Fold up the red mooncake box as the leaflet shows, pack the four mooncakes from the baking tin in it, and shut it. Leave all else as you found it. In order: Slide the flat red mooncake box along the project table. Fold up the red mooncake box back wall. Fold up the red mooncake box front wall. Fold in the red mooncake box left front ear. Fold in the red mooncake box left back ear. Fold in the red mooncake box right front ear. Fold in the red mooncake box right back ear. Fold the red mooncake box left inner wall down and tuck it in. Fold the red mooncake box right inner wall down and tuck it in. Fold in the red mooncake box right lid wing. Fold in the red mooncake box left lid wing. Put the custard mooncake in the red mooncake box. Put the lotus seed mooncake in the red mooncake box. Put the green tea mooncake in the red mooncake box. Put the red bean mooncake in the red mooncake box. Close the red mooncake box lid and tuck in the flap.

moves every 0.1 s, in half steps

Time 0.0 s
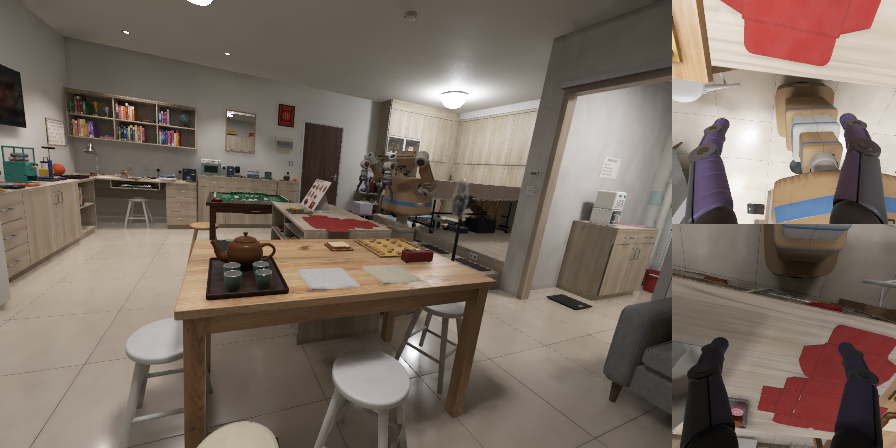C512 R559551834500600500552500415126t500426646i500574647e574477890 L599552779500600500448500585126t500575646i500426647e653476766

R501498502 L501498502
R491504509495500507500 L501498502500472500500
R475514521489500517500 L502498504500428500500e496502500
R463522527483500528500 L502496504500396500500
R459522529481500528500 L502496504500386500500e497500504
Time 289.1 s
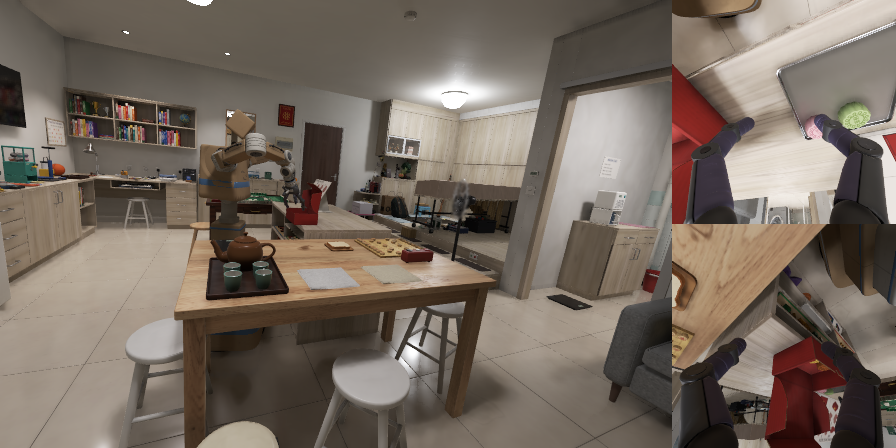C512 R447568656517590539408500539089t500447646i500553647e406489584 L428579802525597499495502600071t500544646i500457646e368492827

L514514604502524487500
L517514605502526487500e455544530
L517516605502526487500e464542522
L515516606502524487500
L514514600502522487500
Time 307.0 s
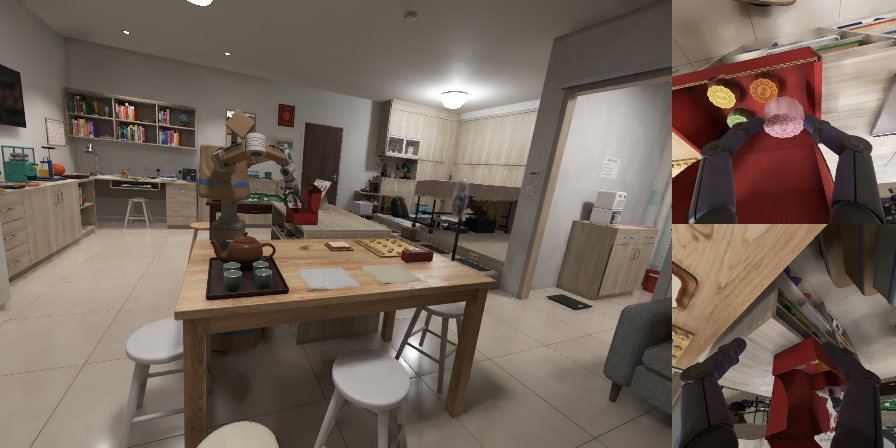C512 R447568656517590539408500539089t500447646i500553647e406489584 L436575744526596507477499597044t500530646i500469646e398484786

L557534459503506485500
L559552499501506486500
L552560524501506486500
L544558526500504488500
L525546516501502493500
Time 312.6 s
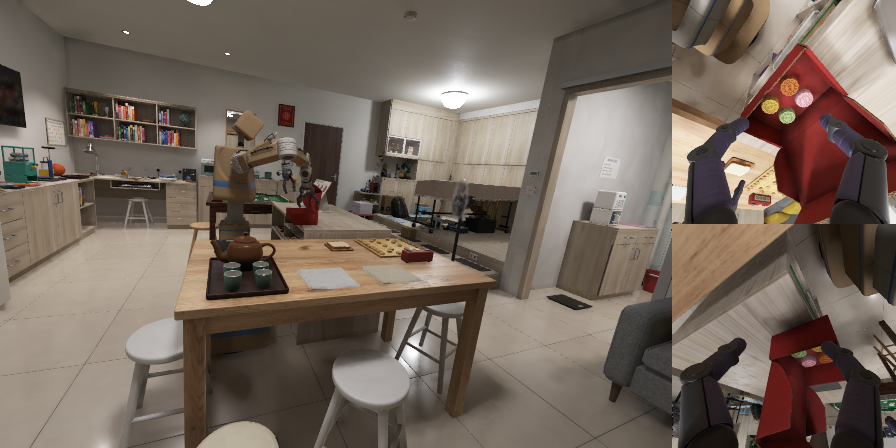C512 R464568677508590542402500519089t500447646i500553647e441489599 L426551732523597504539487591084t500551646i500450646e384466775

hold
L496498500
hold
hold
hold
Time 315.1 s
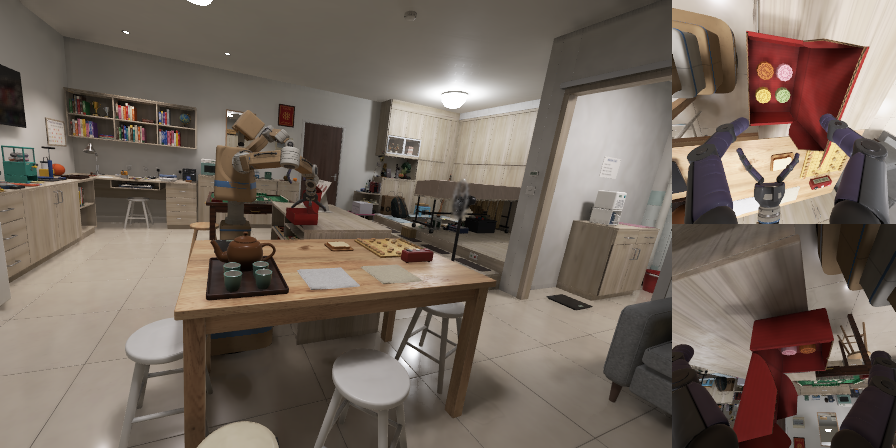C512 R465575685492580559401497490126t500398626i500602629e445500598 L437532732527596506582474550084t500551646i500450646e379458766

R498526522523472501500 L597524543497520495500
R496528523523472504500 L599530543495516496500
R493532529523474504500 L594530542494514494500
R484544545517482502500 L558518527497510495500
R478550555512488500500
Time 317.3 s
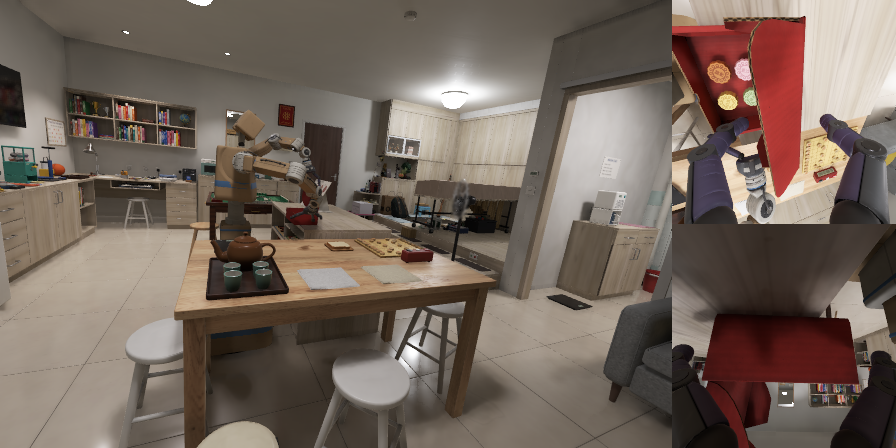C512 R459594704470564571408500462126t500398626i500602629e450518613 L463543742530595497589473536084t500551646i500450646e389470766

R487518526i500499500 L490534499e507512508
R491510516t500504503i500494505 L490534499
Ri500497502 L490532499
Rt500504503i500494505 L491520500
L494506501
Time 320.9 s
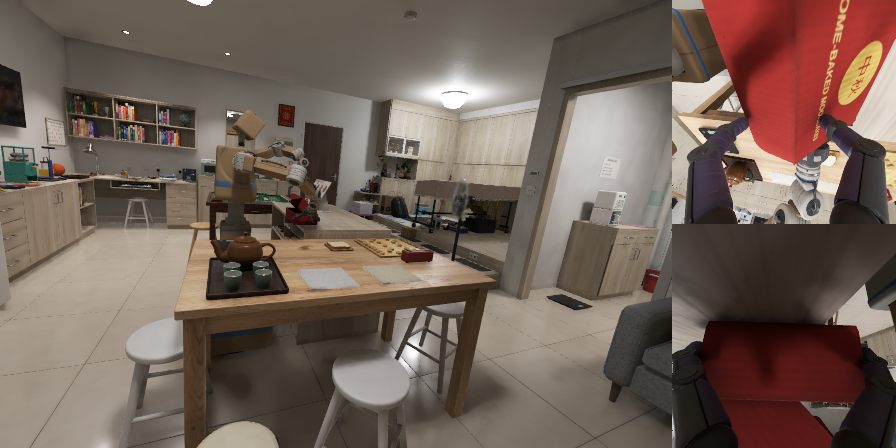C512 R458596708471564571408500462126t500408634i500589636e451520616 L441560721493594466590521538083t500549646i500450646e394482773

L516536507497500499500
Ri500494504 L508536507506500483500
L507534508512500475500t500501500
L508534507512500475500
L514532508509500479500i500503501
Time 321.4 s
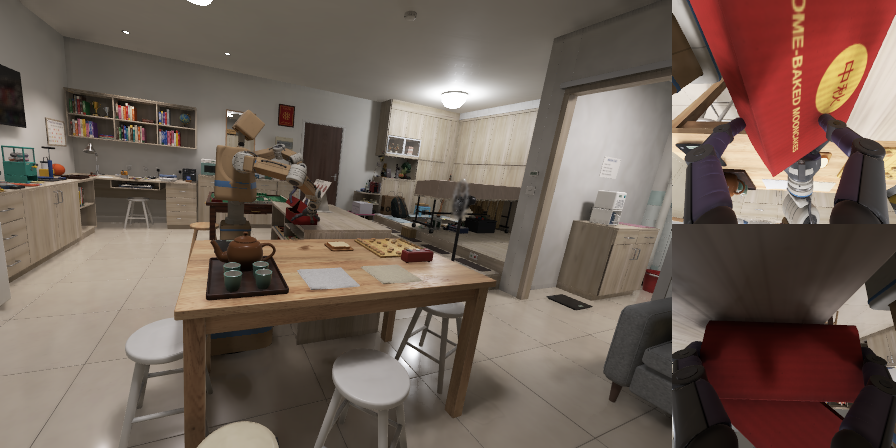C512 R458596708471564571408500462126t500408634i500589636e451520616 L444570723507596471592505538087t500549646i500446646e395486775

L516530509506498483500t500501500i500504501
Rt500505503i500492504 L512528509507500484500i500506501e502506499
Rt500506504i500491505 L505524504507500484500t500498500
Rt500507504i500490505 L496520500506500485500t500493500i500514501
Rt500508504i500490505 L489518497503498489500t500488499i500522500
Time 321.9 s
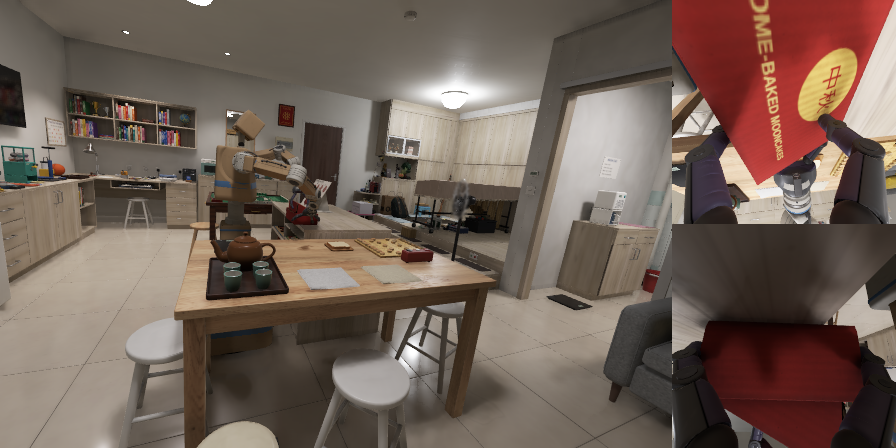C512 R458596708471564571408500462126t500408634i500587637e451520616 L447576724518595476592492538087t500549646i500445646e396487776

Rt500509505i500489506 L485516494t500488499i500522500
Rt500509505i500488506 L483516494500500500500t500487499i500521499
Rt500509505i500487506 L484512495i500515499
Rt500510506i500486507 Lt500488500i500509499
Rt500511506i500485507 Lt500490500i500504499
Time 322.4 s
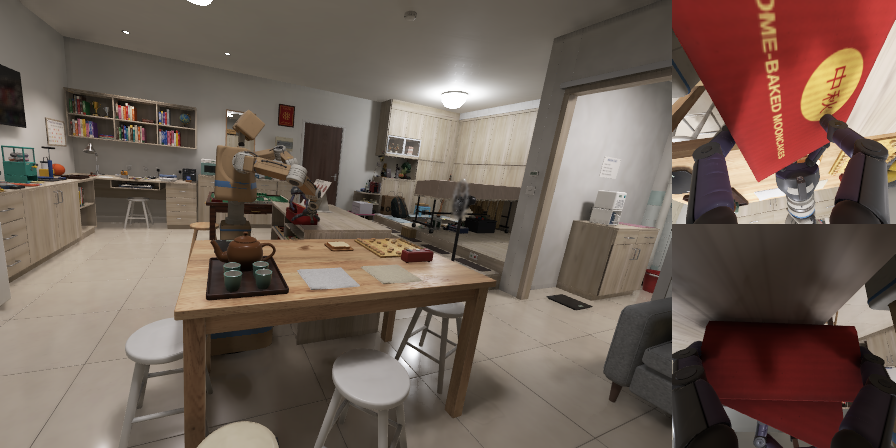C512 R458596708470564571408500462126t500409635i500586637e451520616 L445578723523595478592487538077t500550646i500457647e396488776

Ri500484507 Lt500492501i500501500
Rt500512507i500482508 Lt500493501i500500499
Lt500493500i500501500
Rt500514507i500480508 Lt500493500i500502500
Rt500515508i500479509 Lt500494500i500503500
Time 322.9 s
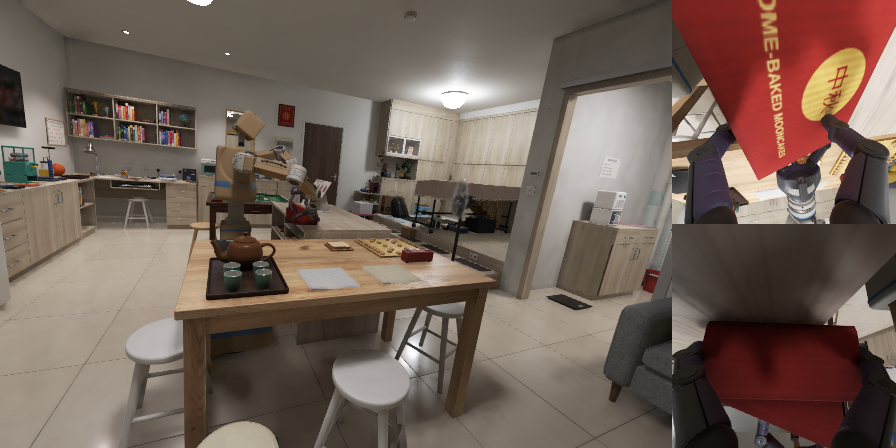C512 R458596708471564571408500462126t500410635i500586638e451520616 L445578723522595477592488538086t500552645i500449647e396488776

Rt500516508i500477509 Li500503500
Rt500516508i500476509
Rt500517509i500474510
Lt500492501i500508501
Rt500519509i500472510 Lt500489501i500512501
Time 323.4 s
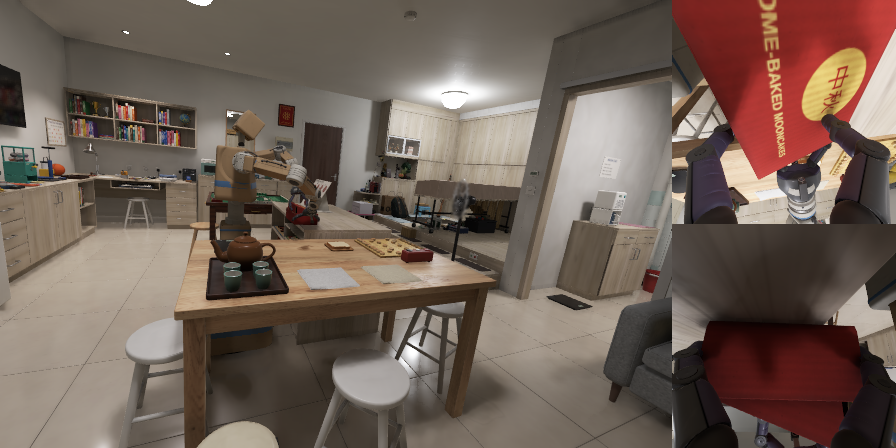C512 R458596708471564571408500462126t500410635i500585638e451520616 L445578723522595477592488538089t500552645i500447647e396488776

Rt500520509i500471510 L493502499i500513500
L486504496496500509500t500491501i500510500
L478506494495500512500t500497501i500503500
L472506490496500514500t500500501i500498500
L472506490496502514500t500499500i500496500
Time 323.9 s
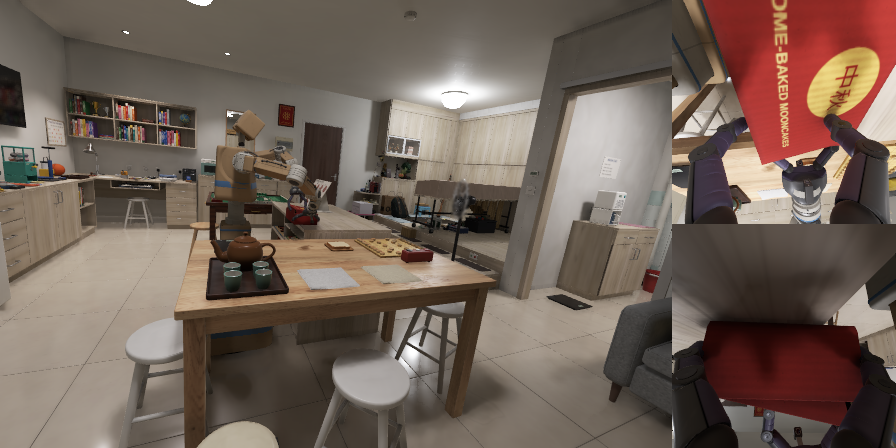C512 R458596708471564571408500462126t500411635i500585638e451520616 L442579722518595476592493539088t500555646i500451647e396489777

L477506492i500496500
L480508493
L481508495t500494501i500499500
L481510495i500499500
L481512495t500491501
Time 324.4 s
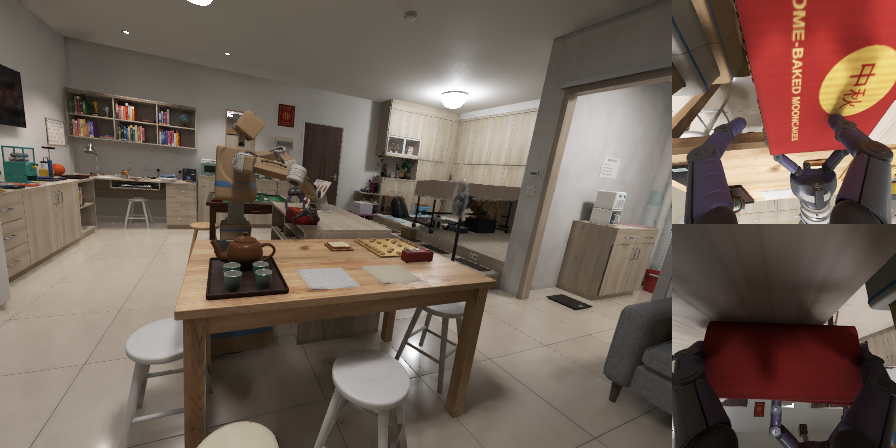C512 R458596708471564571408500462126t500411635i500585638e451520616 L438581720515596475592495538097t500560645i500447647e396490777

L481510495t500490501
L485508497t500489501
hold
Lt500491501
Lt500490502
Rt500518509i500470511 L493498499
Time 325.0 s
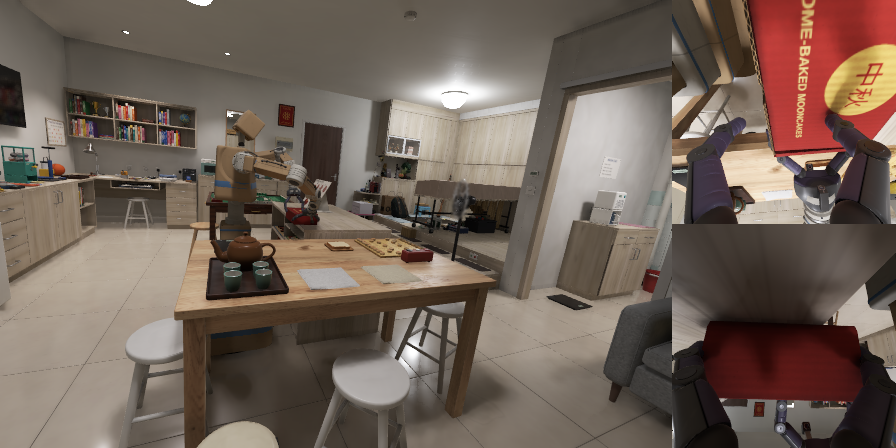C512 R458596708471564571408500462126t500411635i500585638e451520616 L437582720516596475592495538093t500556646i500446647e396491777

L492478502t500490502
R499498503 L489458509t500496501i500495500
R507498505 L483446532t500506500
R516498509 L473446558t500513499i500493500
R523498513 L464450579t500513499i500493500
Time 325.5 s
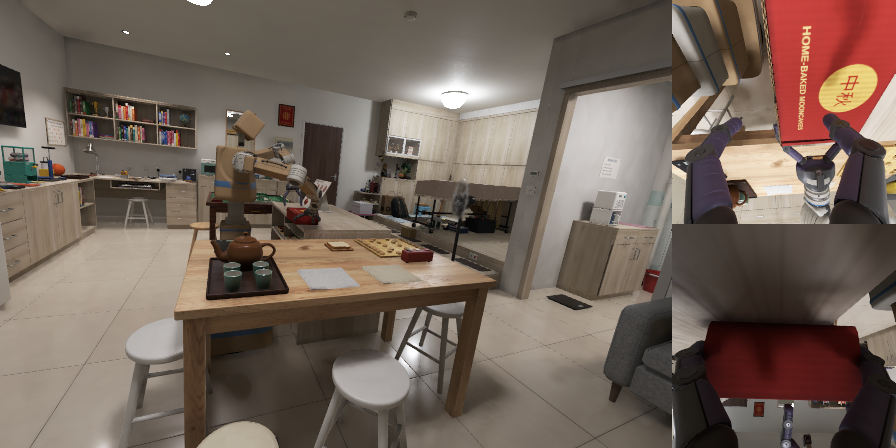C512 R460596708470564571408500461126t500411636i500586638e451520618 L434572726514596475592496538097t500555647i500442647e392484784

R523498513 L460454588i500495500e447466573
R524498510 L460454593t500510499i500492499
R522498511 L457454592t500504500i500496500
R522500511 L458454594t500508501i500490500
R521498509i500468511 L462458585t500505501
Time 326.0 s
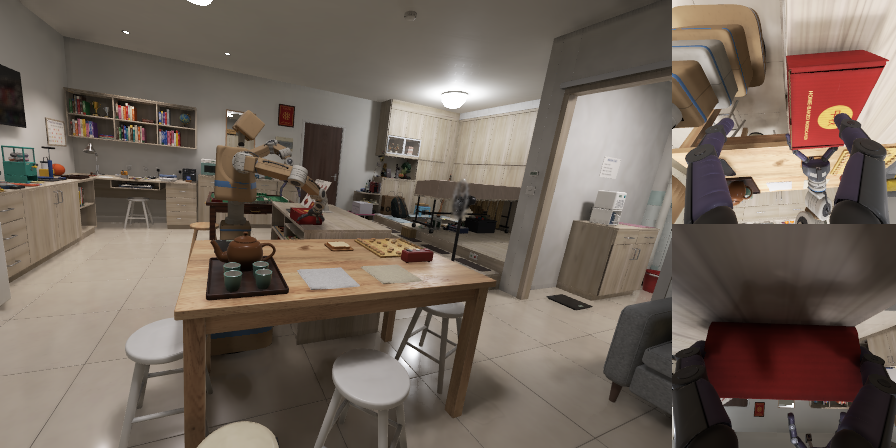C512 R467596712470564571408500461126t500411636i500586638e451521624 L423559752514596474592496538125t500570647i500429647e375477804

R515498506 L474474553t500506499
hold
Lt500502499
hold
R497498499
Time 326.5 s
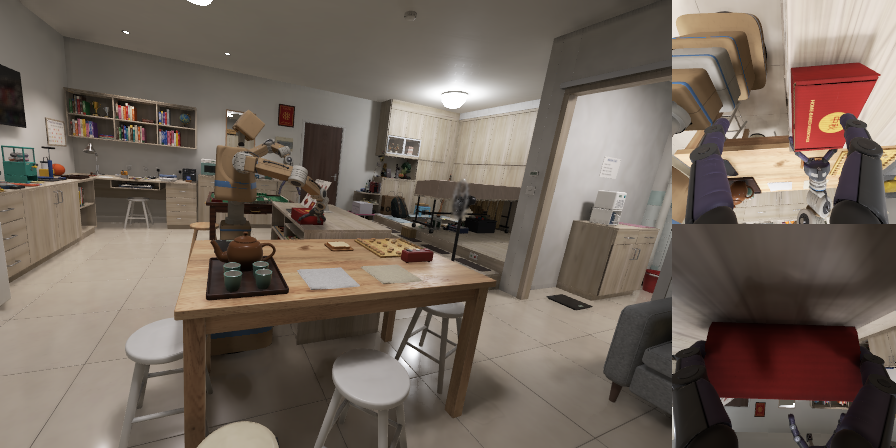C512 R468596712470564571408500461126t500411636i500586638e451521626 L421558756513596474592497538126t500574646i500426647e369476808

hold
L499496498
L501496497
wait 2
Rt500516507i500469510
Rt500508504i500486507
Rt500499500i500501500
Rt500498498i500503498
Rt500496497i500505498
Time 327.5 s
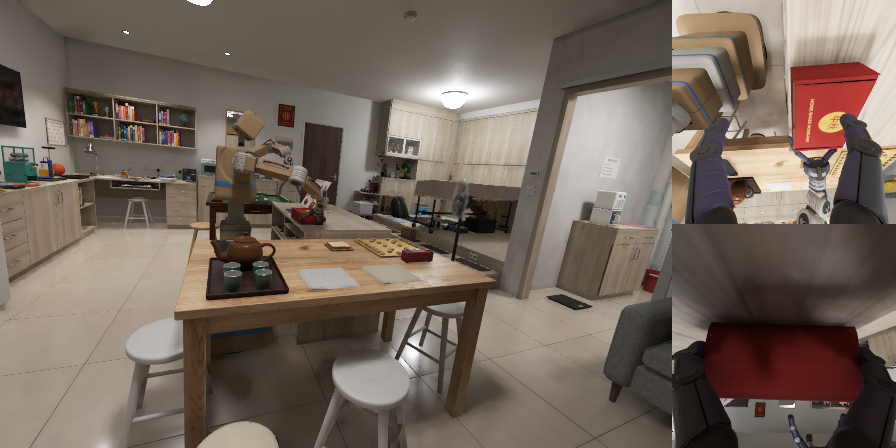C512 R468596712470564571408500461126t500409635i500588637e451521626 L421558756513596474592497538126t500574646i500426647e370476808

Rt500491492i500512493
Rt500490492i500514492
Ri500510494
Rt500497498i500504497
hold
hold
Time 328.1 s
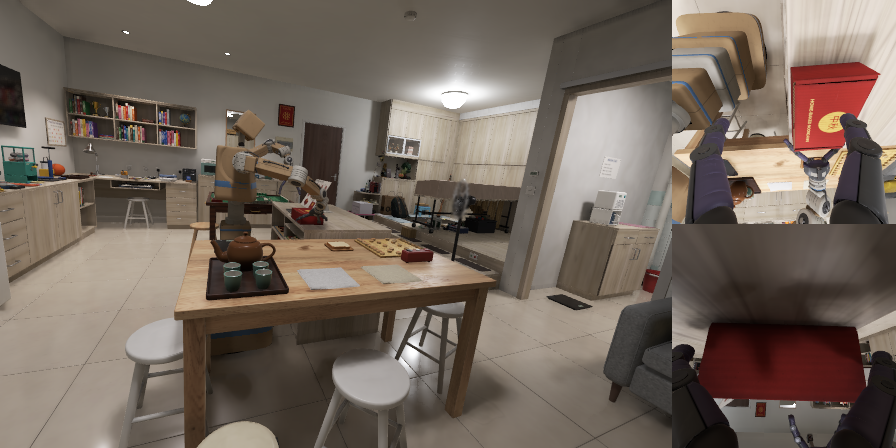C512 R468596712471564571408500462126t500399626i500602629e451521625 L421557756513596474592497538126t500574646i500426647e370476808

R503488489
R511474474
R515462462
R515458457
R511454457
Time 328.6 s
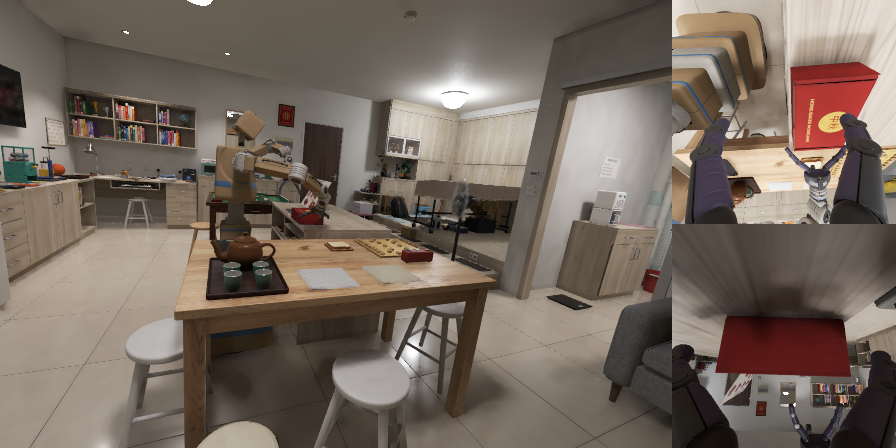C512 R472590705471564571407500462126t500399626i500602629e451517620 L421557756513596474592497538126t500574646i500426647e370476808

R505448456
R500440450
R494430444e491448450
R492442456
R496470480
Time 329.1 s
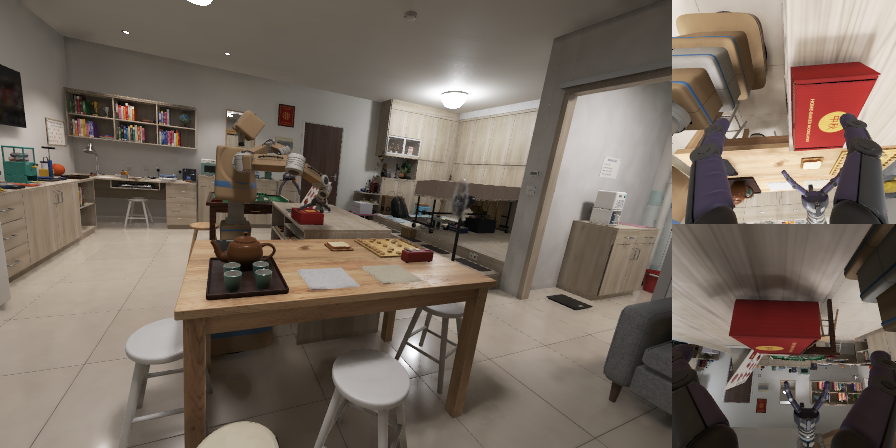C512 R472576693471564571407500462126t500399626i500602629e449506607 L421557756513596474592497538126t500574646i500426647e370476808

R497492495
hold
hold
hold
hold
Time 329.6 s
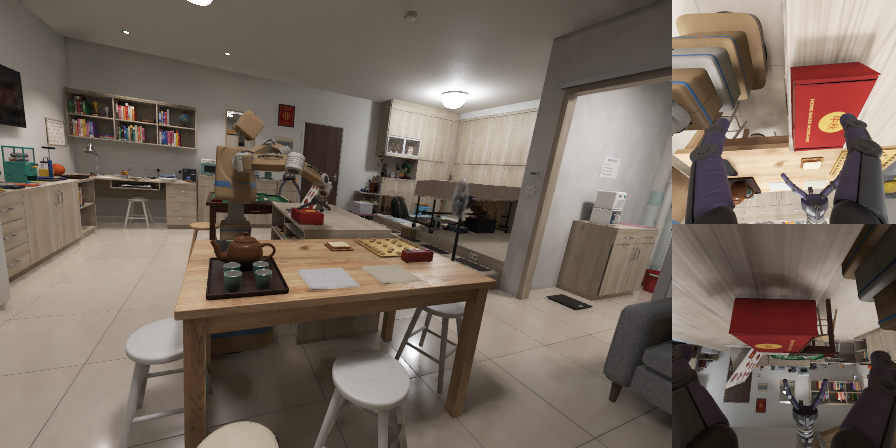C512 R472575692471564571408500462126t500399626i500602629e449505607 L421558756513596475592497538126t500574646i500426647e370476808

R496498500
hold
hold
hold
hold
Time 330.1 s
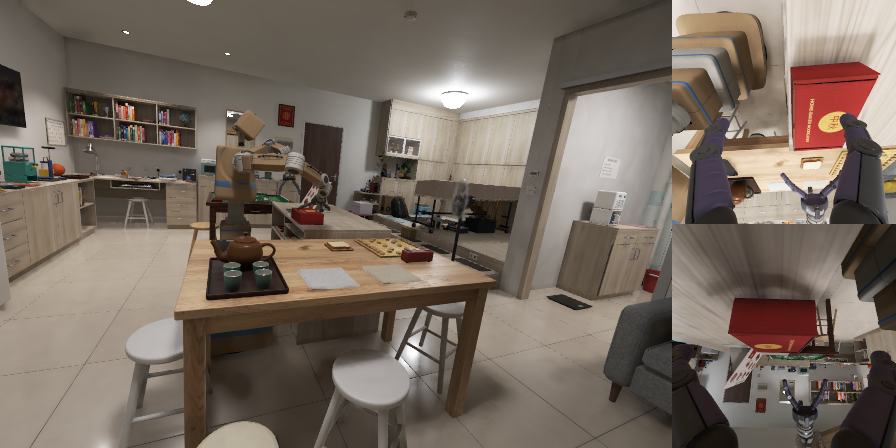C512 R472575692471564571408500462126t500399626i500602629e449505607 L421557756513596475592497538126t500574646i500426647e370476808

done
